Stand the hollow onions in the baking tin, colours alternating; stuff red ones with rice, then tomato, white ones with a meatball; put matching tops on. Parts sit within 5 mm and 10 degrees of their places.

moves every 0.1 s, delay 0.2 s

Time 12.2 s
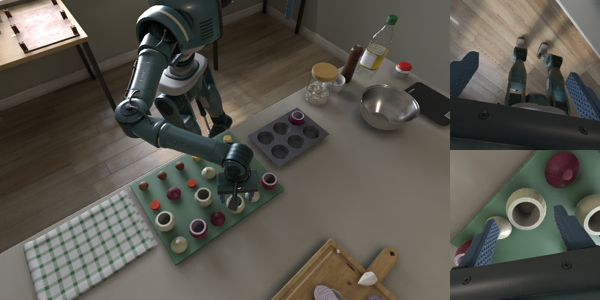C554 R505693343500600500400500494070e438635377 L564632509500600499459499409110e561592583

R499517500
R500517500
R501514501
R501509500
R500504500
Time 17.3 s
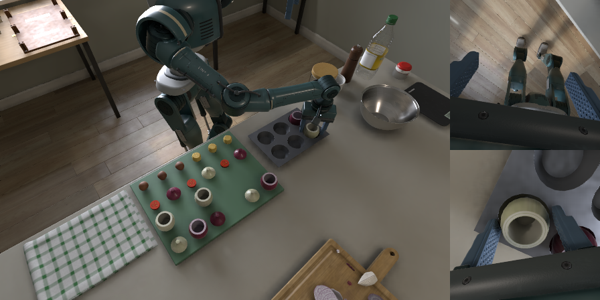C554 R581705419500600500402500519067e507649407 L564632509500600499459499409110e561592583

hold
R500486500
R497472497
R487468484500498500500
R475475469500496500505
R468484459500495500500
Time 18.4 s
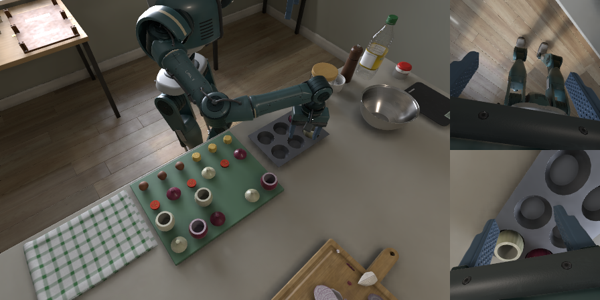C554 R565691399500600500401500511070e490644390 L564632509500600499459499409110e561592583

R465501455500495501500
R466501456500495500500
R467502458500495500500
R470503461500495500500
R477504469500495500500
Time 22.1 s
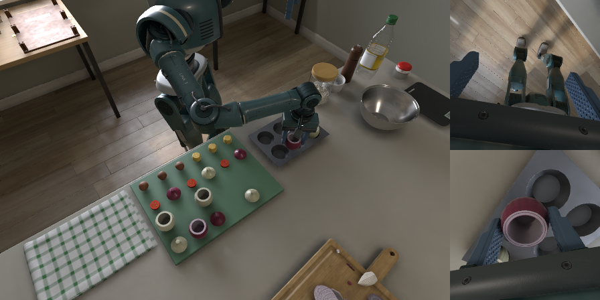C554 R560694400499600500401499511057e485645387 L564632509500600499459499409110e561592583

R506507510
hold
R500500500
hold
R500502499
R500509499
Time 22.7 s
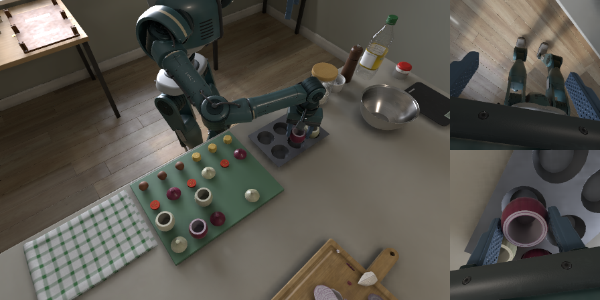C554 R565697408500600500402500519057e492647392 L564632508500600499459499409110e561592583

R501517499500501500500
R501518500
R500514500
R500508500
R500503500500500500510
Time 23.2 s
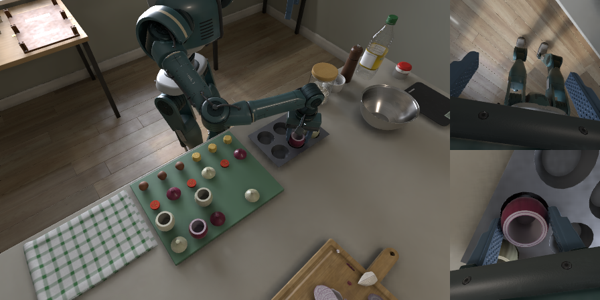C554 R565703407500600500402500520057e491650393 L564632508500600499459499409110e561592583

R500501500500500500508
hold
hold
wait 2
R500487500
R497475498
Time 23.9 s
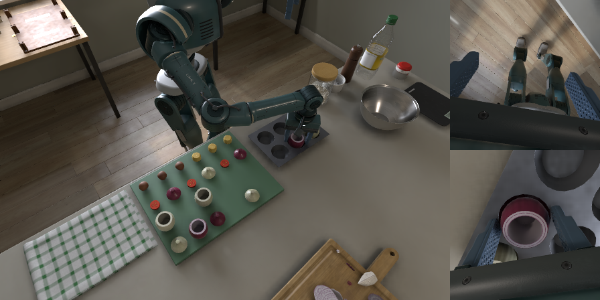C554 R565705407500600500402500520065e491650393 L564632509500600499459499409110e561592583

R485470489500498500500
R470476479500497501505e472494480
R461483472500496500500
R457491469500496500500
R456495468500497501500
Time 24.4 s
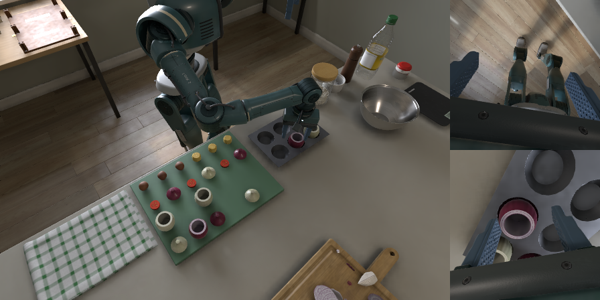C554 R559694403500600500402500517069e486647388 L564632509500600499459499409110e561592583

R456497469501497501500
R457499469501496501500
R457500469500496500500
R457500469500497500500
R456500469500497500500
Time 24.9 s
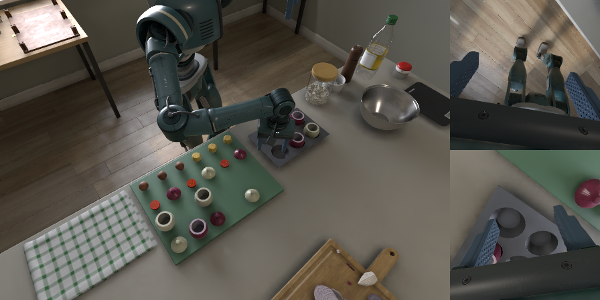C554 R536691387500600500401500511070e461643379 L564632509500600499459499409110e561592583

R456501469500497501500
R457500469500496501500
R457500469500496500500
R457501469501497500500
R456501468501497500500
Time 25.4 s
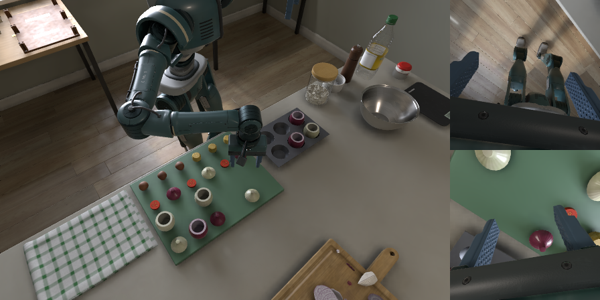C554 R512691372500600500400500504070e437636377 L564632508500600499459499409110e561592583

R458502469500497500500
R460502470500497500500
R464503474500497500500
R472504480500496500500
R481504486
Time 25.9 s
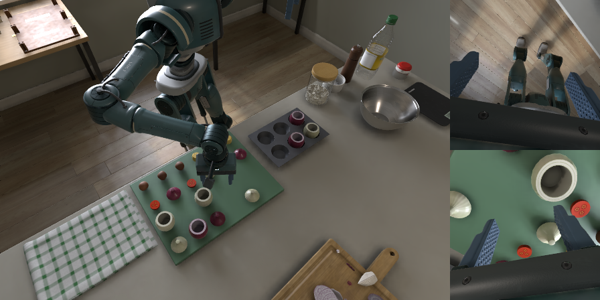C554 R489691356500600500400500498070e419625382 L564632509500600499459499409110e561592583

R490503492500498500500
hold
hold
hold
hold
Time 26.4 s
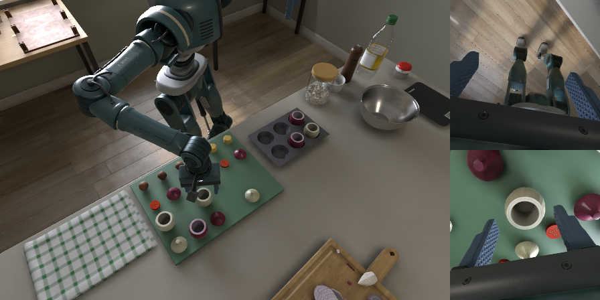C554 R480693350500600501400500493070e415622384 L564632509500600499459499409110e561592583

hold
R501500501
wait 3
R500504499
R500509498
R499515499
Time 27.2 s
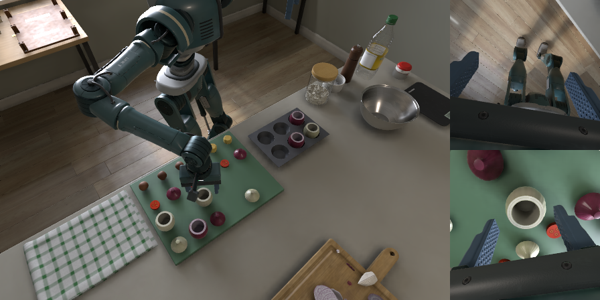C554 R480693350500600500400500493070e415622384 L564632508500600499459499409110e561592583

R499518500
R500516500
R500512500
R500506500
hold
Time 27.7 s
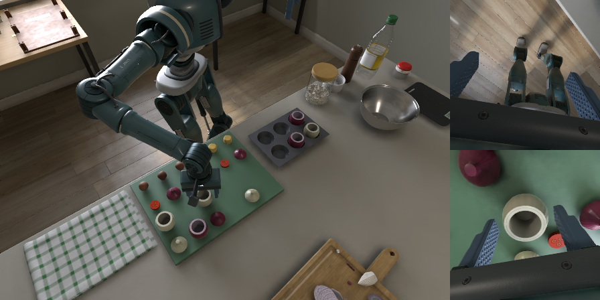C554 R480700349500600501400500493070e416623383 L564632508500600499459499409110e561592583

hold
R500500500500500500484
hold
hold
hold
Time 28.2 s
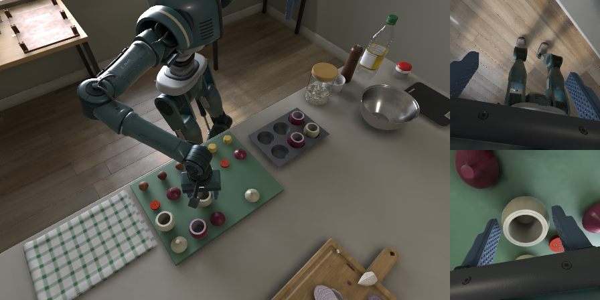C554 R480701349500600501400500493061e417623383 L564632509500600499459499409110e561592583

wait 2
R502487502
R506474507
R516470518499501500500
R527474529500503501500
R534483536500504501500
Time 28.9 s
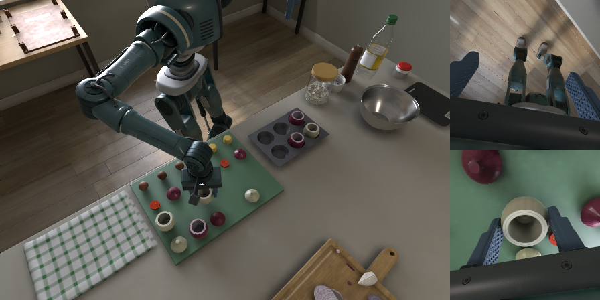C554 R481696351500600501400500493056e416623383 L564632508500600499459499409110e561592583

R537490539500503500500
R537496540500503500500
R537499540500503500500
R537500540500504500500e536518493
R537500540500504500500
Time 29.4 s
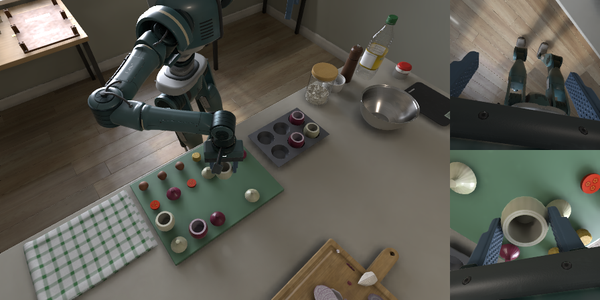C554 R499688368500600500400500499056e425629380 L564632509500600499459499409110e561592583

R538499540500503500500
R537500541500503500500
R538500540500504500500
R538501540500504500500
R538501540500503500500
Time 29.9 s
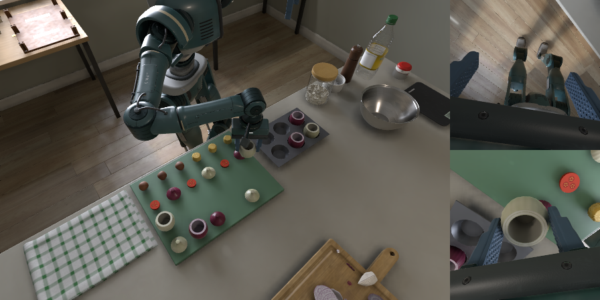C554 R519688389499600500400499506056e446639377 L564632508500600499459499409110e561592583

R538502540500503500500
R537504540500503500500
R537506539500504499500
R535509537500504499500
R531513533500503500500
